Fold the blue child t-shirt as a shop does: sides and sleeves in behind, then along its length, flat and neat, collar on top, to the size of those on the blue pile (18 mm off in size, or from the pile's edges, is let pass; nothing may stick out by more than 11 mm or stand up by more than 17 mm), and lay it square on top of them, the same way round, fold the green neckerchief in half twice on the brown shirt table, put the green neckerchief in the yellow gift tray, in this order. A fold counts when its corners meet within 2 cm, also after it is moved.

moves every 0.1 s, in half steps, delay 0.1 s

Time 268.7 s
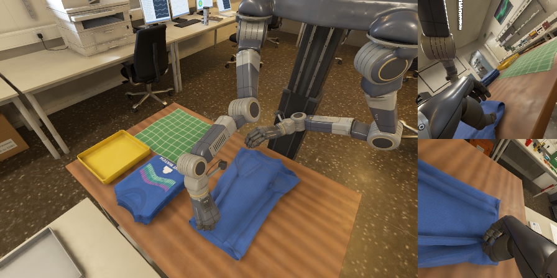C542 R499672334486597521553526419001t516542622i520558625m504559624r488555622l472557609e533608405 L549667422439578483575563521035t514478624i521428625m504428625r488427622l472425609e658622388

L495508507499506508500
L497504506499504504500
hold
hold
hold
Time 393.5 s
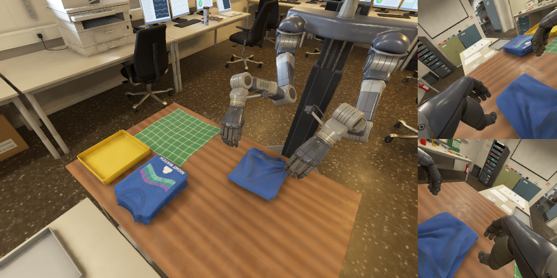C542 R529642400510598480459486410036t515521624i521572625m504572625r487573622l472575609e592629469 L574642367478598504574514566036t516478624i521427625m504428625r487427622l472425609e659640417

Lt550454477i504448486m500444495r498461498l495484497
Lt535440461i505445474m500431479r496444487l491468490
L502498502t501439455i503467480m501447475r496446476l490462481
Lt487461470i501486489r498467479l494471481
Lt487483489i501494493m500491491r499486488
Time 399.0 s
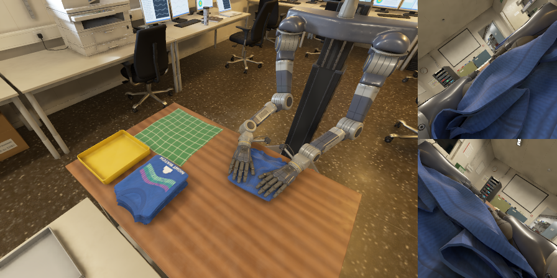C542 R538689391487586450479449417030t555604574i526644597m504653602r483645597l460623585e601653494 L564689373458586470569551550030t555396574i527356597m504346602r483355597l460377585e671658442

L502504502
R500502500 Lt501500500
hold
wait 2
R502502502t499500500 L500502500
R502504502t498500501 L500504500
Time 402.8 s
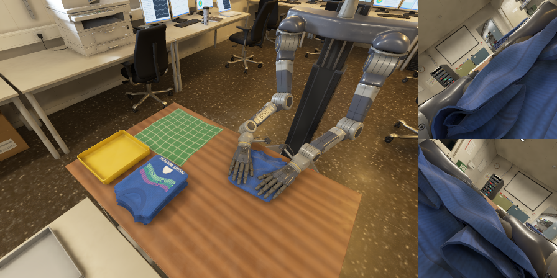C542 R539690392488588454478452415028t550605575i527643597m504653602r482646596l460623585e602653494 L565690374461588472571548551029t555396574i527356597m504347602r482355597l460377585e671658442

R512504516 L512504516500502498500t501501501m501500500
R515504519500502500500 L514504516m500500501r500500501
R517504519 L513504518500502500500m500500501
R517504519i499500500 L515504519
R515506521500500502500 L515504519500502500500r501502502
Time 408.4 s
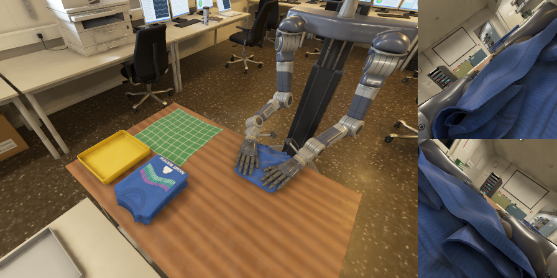C542 R547690404487588454475453416028t551605574i527644597m504653601r482645597l460623585e608659509 L573690385461588474573547549030t555396575i527356597m505346602r482355597l460377585e679661451

R517504521500502500500t501499501e510508526 L517504521500502500500
R519506523e509508530 L517504521
R521504524e505508535 L517504523498502500500
R518504525500502502500 L517504523498504500500
R518506525t500500501 L517504523r501500500
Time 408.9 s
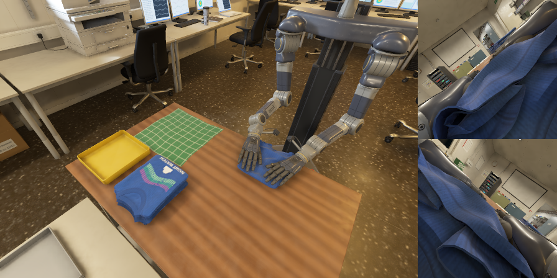C542 R552690409486588455474453416028t551605574i526644597m504653601r482645597l460623585e609661517 L577690390460588474574548548030t555396575i527356597m504346602r482355597l460377585e682662457

R520506525t499500500r500500501 L517504523
R519504523500502500500t501500500 L517504523500502500500t501500500
R517504521i501500500 L515504521
R517504521 L513504518t501500500
R513504518 L514504516500502500500t502501500
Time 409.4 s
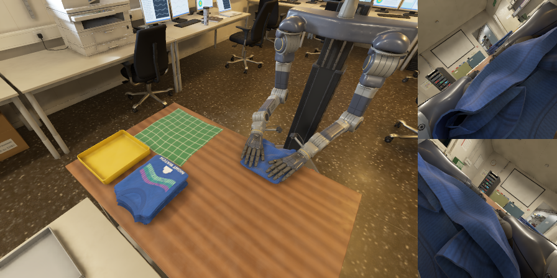C542 R556690415485588455472453416028t551605574i527644596m504653601r482645597l460623585e607663527 L581690395459588475574548547030t556396574i527356597m504346602r483355597l460377585e685663463

R512504516 L512504514m501500500
R510504512 L508504511t502501500r500501501
R509504507 L507504509t499500500
hold
R504504503500502502500r500499500
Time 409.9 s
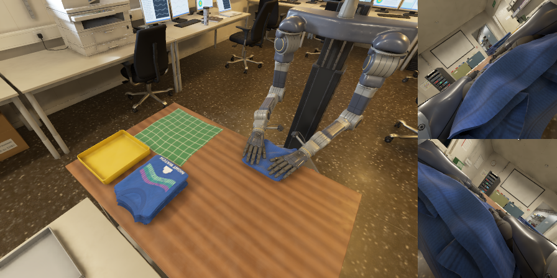C542 R558690417485588455472453416028t551605574i527644596m504653601r482645597l460623585e605663531 L582690397459588475575548546030t556396574i527356597m505346601r483355598l460377585e686663466

Rt501499500
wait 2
Lr499500500
Rt499501500 Lt501501501
hold
Rt499500500 L502502502
R502502502t500499500 L502500502t502500500
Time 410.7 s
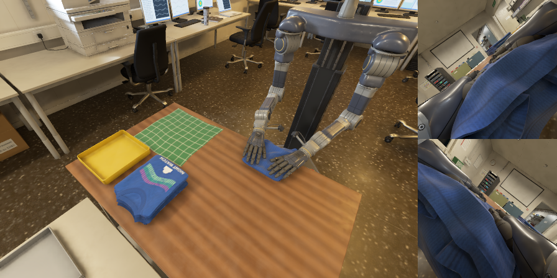C542 R558690417485588455472452417028t551606574i527644596m504653601r482645597l460623585e605663532 L583690397459588475575548546030t555396575i527356597m505346601r482355597l460377585e686663466

R502498502 L502498502
R502492500t500500501r500500501 L502492502
R502486500t499501500 L502486502
R502482500 L500482500
R502478500t501499500 L500478500t499500500
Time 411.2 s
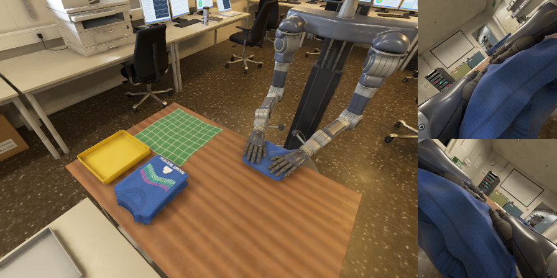C542 R558688417485588455472453417028t550606574i527644596m504653601r482645598l460623585e605663532 L583688398459588475575548546030t557397574i527356597m505346601r482355597l460377585e686663466

R502476500t504499500 L502474500r501500500
R502476502t505498500 L502476502
R502476502t504499500 L502478502
R502476502r500500499 L502478502
R501478506498498498500 L506478501
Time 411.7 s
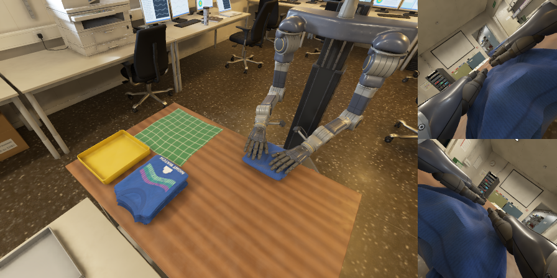C542 R558682417484588455472452417029t555604574i527644596m504653601r482645598l460623585e605663531 L583682398459588475575548546030t556396574i527356597m505346601r483355597l460377585e686663466

R500478512499498496500 L510476502502502502500
R501478520497500493500 L519476505505502505500
R502476529495500493500 L527476508507502505500
R503474535493498491500 L533476509509502507500
R502474539494496489500 L537476508509502509500
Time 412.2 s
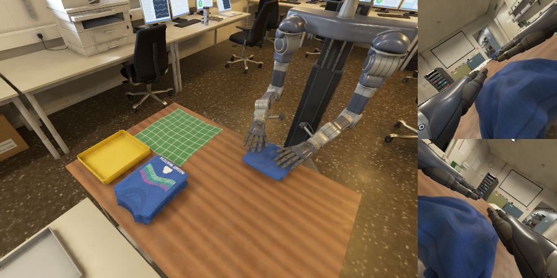C542 R558675423490587452470451418030t555604574i527644596m504653601r482645597l460623585e602663537 L588675399455587480573549548030t556396574i527356597m505346601r483355597l460377585e687663470

R501476543492496487500 L541476511511502510500
R501478545490498486500e468488560 L543478511511502510500
R501480545490498486500i499500500e466484563 L543480511510504512500
R501484543492496489500e468482560 L541484509510504512500
R500488540492496489500 L539486508510504512500
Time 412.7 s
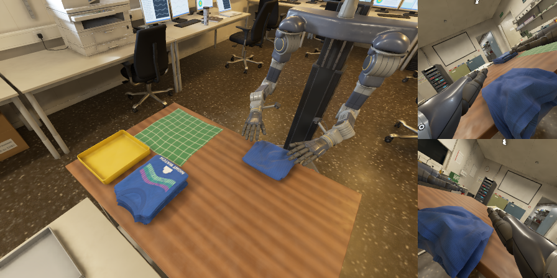C542 R558670435502583445466448421030t555604574i527644596m504653601r482645597l460623585e594659553 L599670402446583489569552550030t556396574i527356597m505346601r483355597l460377585e689661479

R502490537490496488500 L537490508510504512500e493494529
R503494535487496490500 L535494508508504513500
R503496533487496490500 L533496507508504513500
R503498531487496490500 L531498509508504513500
R504498529485496492500e451454555 L529500507506504515500
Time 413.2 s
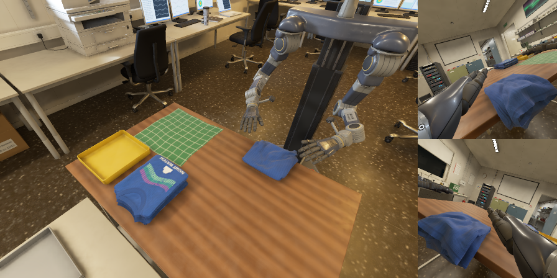C542 R559668443512576436464444426030t555604574i526644596m504653601r482645597l460623585e584650569 L608668404435576498564556552030t556396574i527356597m505346601r483355597l460377585e687660486

R501500531485496492500e479468541 L529500507505504517500
R499502530487496490500e529494519 L529498507505504517500
R501498531483494491500e569516501 L531498507503506517500
R504496529481494493500 L533500507503506519500
R503496531481494495500 L533500507503508521500
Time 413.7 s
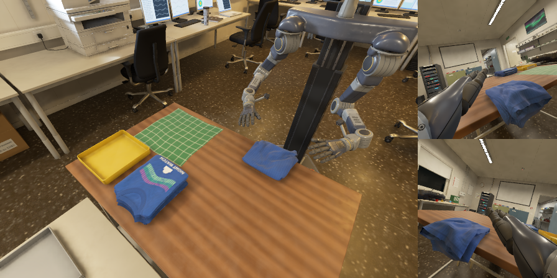C542 R559668451521564426462436433030t555604574i526644596m504653601r482645597l460623585e593649574 L615667407424564503557564551030t556396574i527356597m505346601r483355597l460377585e685659490

R503498531481492495500 L529500507503508519500
R502498527483492495500 L528500504501506516500
R503498521486494496500 L524500504502506514500
R501500518488494496500 L517500505500504512500
R502500514492496499500 L512500504501504508500
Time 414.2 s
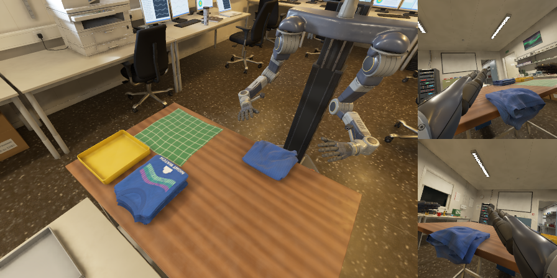C542 R559667458528552419463428441030t555604574i526644596m504653601r482645597l460623585e602651572 L621667408415552508549572549030t556396574i527356597m505346601r483355597l460377585e683659490

R501498508494498499500 L508500503
L504500501500502502500
hold
L502498500
hold
Li500501501
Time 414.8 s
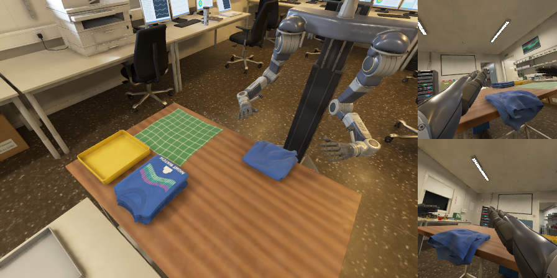C542 R559667459529549418463427443030t555604574i526644596m504653601r482645597l460623585e603651571 L622666408414550510548573548030t556396574i527356597m505346601r483355597l460377585e683659489

Lt513511506i499507507m499504504r500501501
Lt523537524i497514515m499514513r501507508l501502503
Lt510566540i495530523m499529519r503519516l504506507
Lt472587544i496531520m500540518r504527519l508512512
Lt440581527i498521512m500527511r503527515l509513512
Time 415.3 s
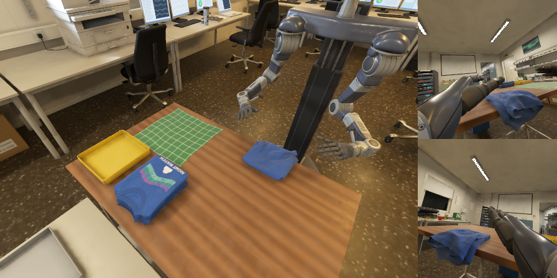C542 R559667459529550418463427443030t555604574i526644596m504653601r482645597l460623585e603651571 L622666408414550510548573548064t569459615i522384620m504376621r486374613l465383592e683659489

Li499510504m500515504r502517508
Lt475521499m500507501r501510504l503504503
Lt490509497l502504503
hold
Rt509494503i500496505m500498502r500500501 Lt496503499r500501500
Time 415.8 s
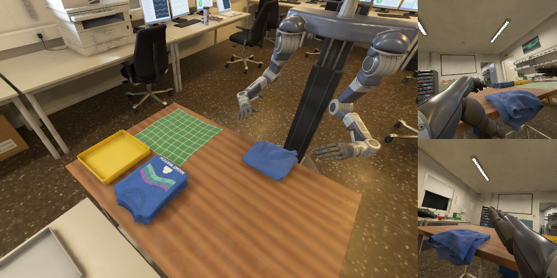C542 R559667459529550418463427443030t555604574i526644596m504653601r482645597l460623585e603651571 L622666408414550510548573548096t517511623i521395624m504393625r487392622l471394601e683659489

Rt522470519i498486515m500489511r501496505l500499502
Rt516440537i496477520m500477517r502488511l503495507 Ll500501501
Rt484417545i495469521m500466518r504474519l507489512
Rt446414532m500467513r504473517l509487513
Rt445441513i499486506m500477506r503480510l508487510
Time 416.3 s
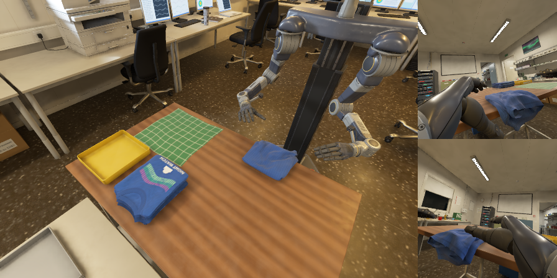C542 R559667459529550418463427443080t553519624i521612622m504618623r486621616l467613596e603651571 L622666408414550510548573548096t515512623i521395624m504393625r487393622l472396602e683659489

Rt468468499i500494502r501486506
Rt489488497
Rt494496498r500496502
hold
hold
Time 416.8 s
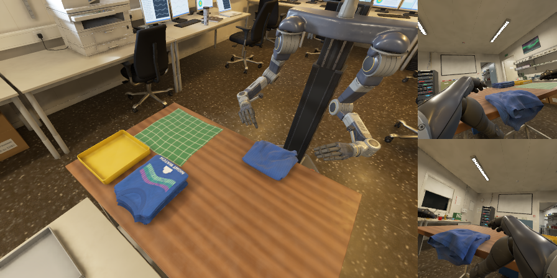C542 R559667459529550418463427443096t517488623i521606624m504607625r487607622l472602604e603651571 L622666408414550510548573548096t515512623i521395624m504393625r487393622l472396602e683659489

hold
hold
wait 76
Re495504505 Le500506502
Re494508509 L502498502e500512502
R502498502e494514509 Le500518502
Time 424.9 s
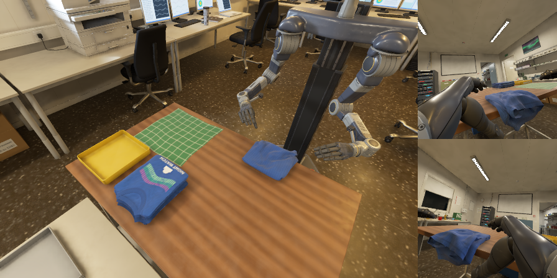C542 R559667459529550418463427443096t516488623i521606624m504607625r487607622l472604603e602652572 L622667408414550510548573548096t515512623i521394624m504393625r487393622l472396602e683660489

Re497518508 Le500524502
Re494524509 Le500528500
Re493526509 Le500532500
Re490530511 Le500536498
R502496500e490532511 Le501540496
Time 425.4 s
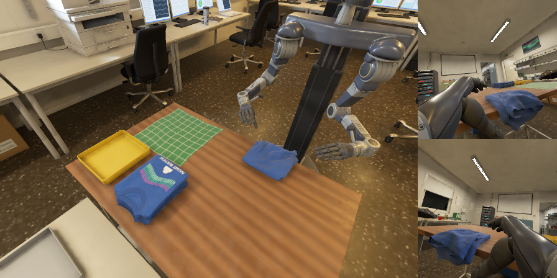C542 R559667459529550418463427443096t516488623i521606624m504607625r487607622l472604603e600658574 L622667409414550510548573548096t515512623i521394624m504393625r487393622l472396602e683668489

Re488532510 Le501542496
R502498500e486532510 Le501542494
Re486532510 Le501542492
Re486532510 Le499542492
R502498500500500500500e484532510 Le500544490
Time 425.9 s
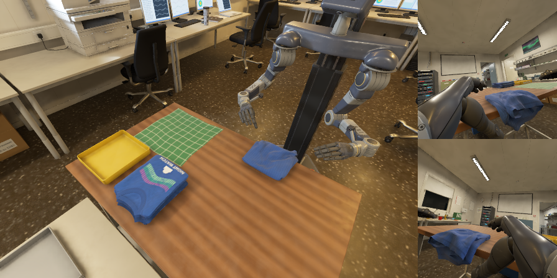C542 R559667459529550418463427443096t516488623i521606624m504607625r487607622l472604603e597667577 L622666409414550510548573548096t515512623i521394624m504393625r487393622l472396602e683680487

Re482532509 Le500544488
Re480530509 Le500544486
Re480528511 Le500544486
R502500502e482524509 Le500538486
Re485520506 Le500530488
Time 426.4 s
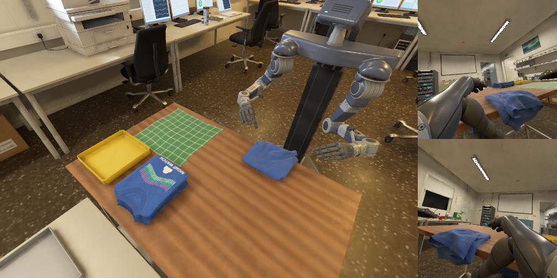C542 R559667459529550418463427442096t516488623i521606624m504607625r487607622l472604603e591675580 L622666408414550510548573548096t515512623i521394624m504393625r487393622l472396602e683692483

Re489516504 Le499524492
hold
Re494508501 L502502500e501512496
hold
hold
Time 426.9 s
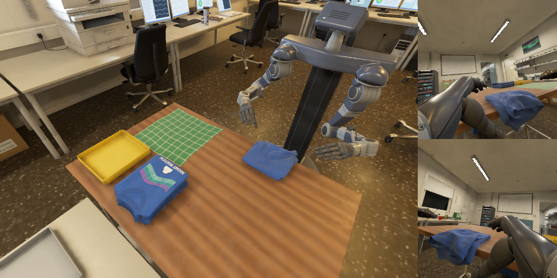C542 R559667459529550418463427443096t516488623i521606624m504607625r487607622l472604603e589677581 L622667408414550510548573548096t515512623i521394624m504393625r487393622l472396602e683696481

R502500500
hold
hold
hold
R502500500498500502500 L500500502500500502500
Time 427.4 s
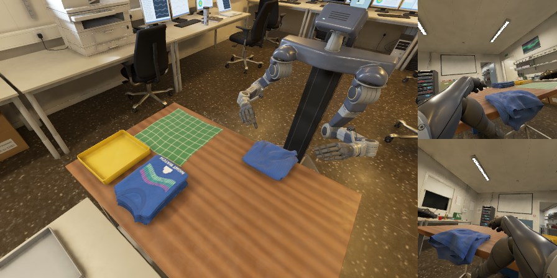C542 R559667459529550418463427443096t516488623i521606624m504607625r487607622l472604603e589677581 L622667408414550510548573548096t515512623i521394624m504394625r487393622l472396602e683696481

R502500500496500501500 L500500502497500504500
R500502500493500503500 L500502500495500505500
R500504498491500505500 L500504498494498509500
R500506498487500504500 L500506500494500513500
R500506498485500506500 L498506500492500513500
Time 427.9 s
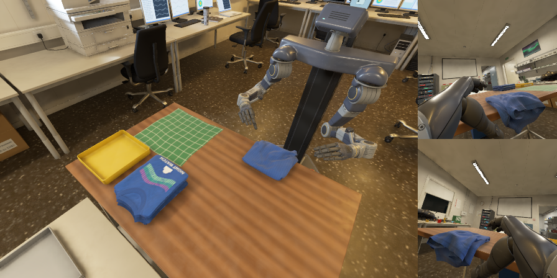C542 R559667458527544415465422448096t516488623i521606624m504607625r487607622l472604603e595682577 L622667408411544508543578545096t515512623i521394624m504394625r487393622l472396602e684696484

R500504498485500508500 L498506500490500515500
R501504496482498509500 L496506499487500516500
R499508496480498509500 L496508499487500518500
R499508496480498509500 L496508499487502518500
R501506496482498511500 L496508499485502516500
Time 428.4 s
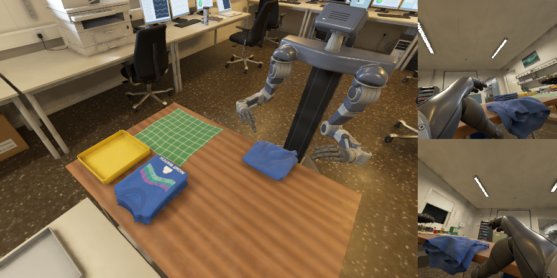C542 R559669457525531408472411463096t516488623i521606624m504607625r487607622l472604603e603689567 L620669408405531504530588536096t515512623i521394624m504394625r487393622l472396602e684695486

R501508494482500511500 L496508499485502516500
R499508494482498511500e504514472 L496508499485502516500
R499508496482498511500 L494508497486502514500
R501506496484498512500 L494506499486502514500
R499506496486498510500 L494506499488502512500
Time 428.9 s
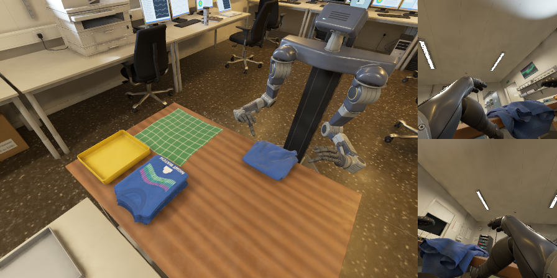C542 R558670455524517404482404478096t516488623i521606624m504607625r487607622l472604603e605692559 L618670407402518502518596522096t515512623i521394624m504394625r487393622l472396602e684696483

R499506494486496510500 L496506499488502510500
R501506494486496510500 L494508499488502510500
R501508494488498510500 L492508499488502512500
R499508494488498510500 L492508499486504512500
R499508492486496512500 L494508499486504512500
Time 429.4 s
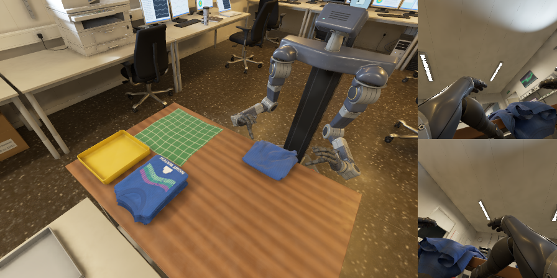C542 R558672453525509403491401489096t516488623i521606624m504607625r487607622l472604603e605695551 L616672406400508502508599512096t515512623i521394624m504394625r487393622l472396602e684696479

R500508490486498512500 L492508499486502512500
R500508490486498512500 L490508496486502510500
R501508492486498512500 L492508497486502510500
R499508492488498510500 L492508499486502510500
R499508492488498510500 L492506499488502510500
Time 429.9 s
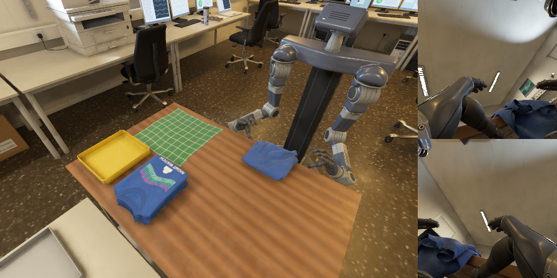C542 R557674450526497404503400503096t516488623i521606624m504607625r487607622l472604603e605698533 L614674406400498505497600497096t515512623i521394624m504394625r487393622l472396602e684698471

R501506492489498508500 L492506499489502508500
R501506494491498509500 L492506499491502509500
R501504496493498507500e499496453 L494504499491500507500
R501502496493498505500 L496504501493500505500
R503502496495498505500 L498502502495502503500
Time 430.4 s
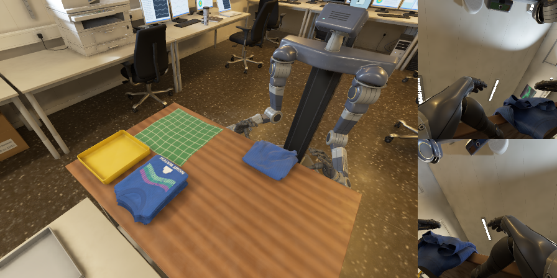C542 R557676448528490405510401513096t516488623i521606624m504607625r487607622l472604603e606697521 L612676405401491506490599488096t515512623i521394624m504394625r487393622l472396602e684698465

R500502498 L498502502496502501500
L500500500498500502500
hold
hold
L500500502
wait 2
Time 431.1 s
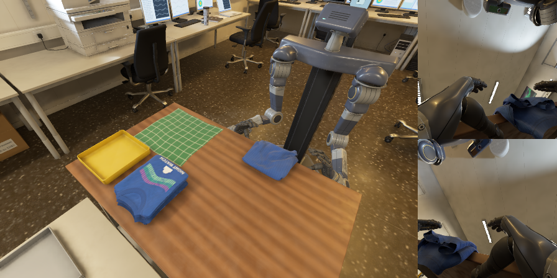C542 R557676448529490405511402513096t516488623i521606624m504607625r487607622l472604603e605697519 L611676405401490507489598487096t515512623i521394624m504394625r487393622l472396602e684698464

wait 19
R500500500 L500498500
R501500496498500502500 L496498499498500502500
R501500494495500503500 L492500499
R500498490495500503500 L490500498495500503500
R500498488495500503500 L488500498495500505500
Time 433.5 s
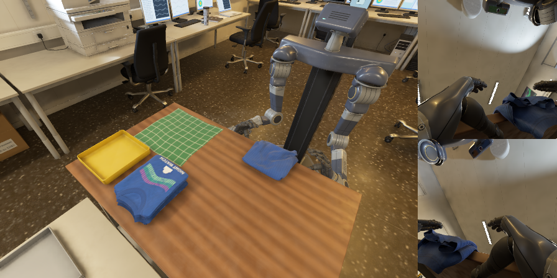C542 R557676446529488405513402516096t516488623i521606624m504607625r487607622l472604603e604696516 L610676404401489507488598485096t515512623i521394624m504394625r487393622l472396602e684698462

R502500486495500505500 L486500498495500505500
R500500486495500505500 L486500500495500503500
R500500486495500503500 L486498500495500503500
R504498486 L486498500495500503500
R506498489498500502500 L488500502
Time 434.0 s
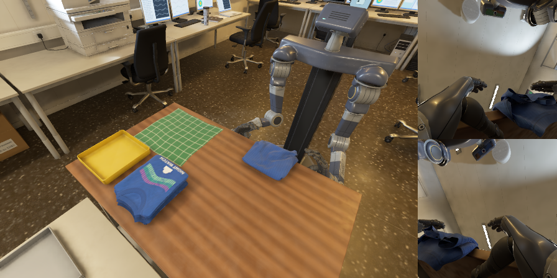C542 R557676443530486406516403520096t516488623i521606624m504607625r487607622l472604603e603695511 L606676404401485508484597481096t515512623i521394624m504394625r487393622l472396602e683697459

R508498489 L489500504
R508500489 L489498506
R510498489 L487498508
R512498490 L486498510
R512498490 L486498510
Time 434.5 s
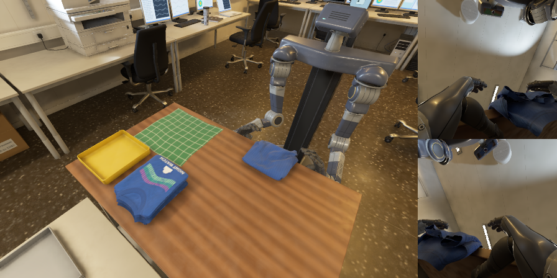C542 R560676439530485406516403520096t516488623i521606624m504607625r487607622l472604603e604695510 L602676405401485508484597480096t515512623i521394624m504394625r487393622l472396602e683697457

R511498492 L488498510
R511498492 L488498510
R511498492 L488498510
R513500492 L490498511
R513500492 L490500511
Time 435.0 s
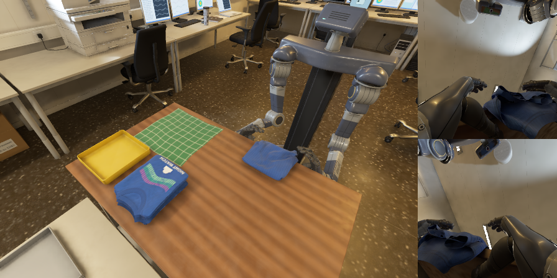C542 R563676436530485406516403520096t516488623i521606624m504607625r487607622l472604603e605695512 L599676407401485508484597480096t515512623i521394624m504394625r487393622l472396602e683697458

R511500494 L490500511
R511498494 L490500511
R509498495 L493498507
L497498506
R502500500
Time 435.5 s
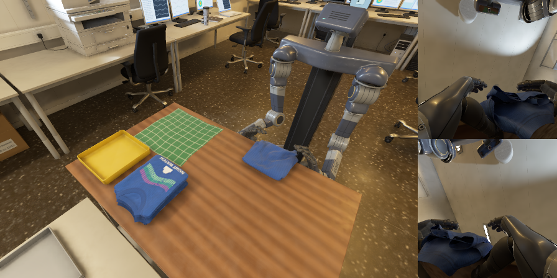C542 R565676434530485406516403520096t516488623i521606624m504607625r487607622l472604603e606695513 L596676409401485508484597480096t515512623i521394624m504394625r487393622l472396602e683697459

hold
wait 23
Rt499504502i500498501m500495501r500497500l500498501 Lr500501500
R502498502t500500501i500500501m500499500r500499500l500501500
R504498503i500499500r500499500l500501500 L502498502t500499501i500501501m500501500r500501500l500501500
R505498505t500499500m500501500 L503498505
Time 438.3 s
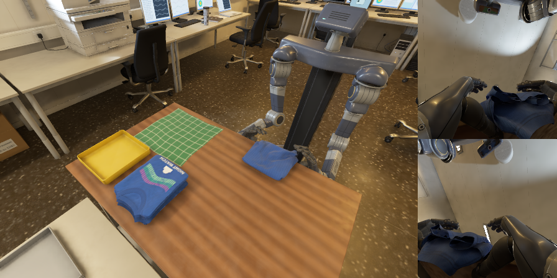C542 R565676434530485406516403520096t515489623i521606624m504604625r487605622l472603603e606695513 L596676409401485508484597480096t515512623i521394624m504394625r487394622l472396602e683697459

R505498507t500502500i500499500m500499500r500499500l500499500 L505500507i500503501r500502500l500502501
R505498507 L505498509t500498501i500502501m500502500l500500501
R507498507502500498500t500502500i500502499m500498500r500498500 L505498509500500498500t500498501i500502501m500503500r500502500l500501501
R507500507m500498500l499502499 L505500507502500498500m500503500
R505500507t500502501i500502499m500497500r500497500l499501499 L505498507t499497500i500502500m500503500r500502500l500502501
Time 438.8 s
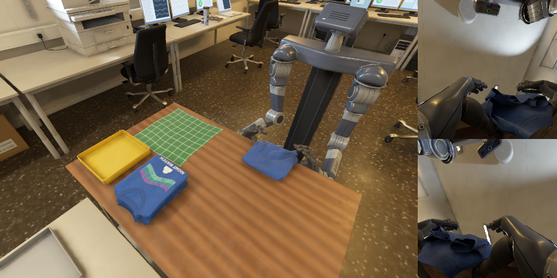C542 R566676436530486405516403519095t515491623i521598626m504603625r487604622l473599605e607696517 L597676411401486508485597480096t516509624i521397625m504396625r488397622l472399604e684698461

R505498507500500498500 L505496507502500498500t499495501i500502500m500501500r500506500l500503502
R505496507502500498500t500503501i500502499m500497500r500497500l499500500 L505498507t500497500i500500499m500503500r500502500l500501500
R505496505502500498500l500502499 L505498507502500498500t500499500i500499499r500501500
R505496505502500498500t500503500m500497500r500497500l500501500 L503496507502500498500t500498500m500504500r500501500l501500500
R503496505502500498500 L503496507502500498500i500497498r500502500l500500501
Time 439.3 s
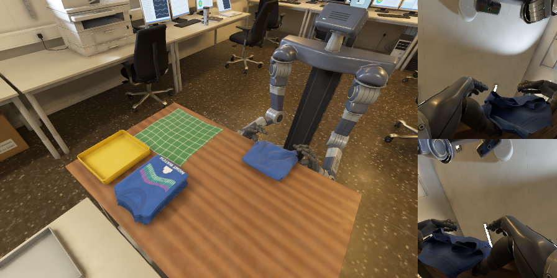C542 R567675437529487405515403518089t515494625i521596627m504600625r487600622l472597606e607697520 L598675412401487507486597482088t515505624i521404627m504400625r488400622l472402605e684698463

R503496505502500498500t500504500i500504498m500496500r500496500l500499501 L503496505502500498500t500497500i500496498m500504500r500504500l500502501
R503496505503500496500 L501496504502500498500
R503496505503500496500i500507498m500499500l500498501 L501496504503500496500i500492498m500501500l500501501
R504496503502500498500t500507501i500503499m500498500r500498500l500499500 L501496504505500497500t500493501i500496499m500502500r500502500
R504496503504502499500t499504499i500501498m500496500r500496500l500498501 L504496503t500496500i500500498m500504500r500504500l500501501
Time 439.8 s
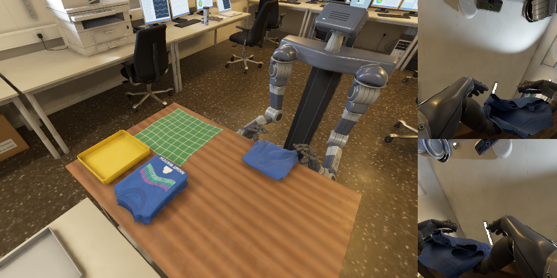C542 R568675438529489405512402515083t516499625i521597627m504596625r487596622l473595607e607697525 L599675413401489507488598485084t515502624i521401626m504404625r488404622l473405607e685698466

R504496503503500496500t500502499i500495498 L502496502502500498500i500508499l500502501
R502496502503500496500t500502499i501495498m500495500r500496500l500497501 L501496504503500496500t500499500i500498500m500501500r500502500l500501501
R502496502503500496500t500503500i500503499m500498500r500497500 L502494502505500497500t500491500i500500501m500504500r500503500l500502501
R502494502504500499500t500510500i500501501m500495500r500496500l500496501 L502494502t500496500i501504499m500505500r500504500l500503501
R502494502504500499500t500503500i500497500m500499500r500495500l500496501 L502494502503500496500
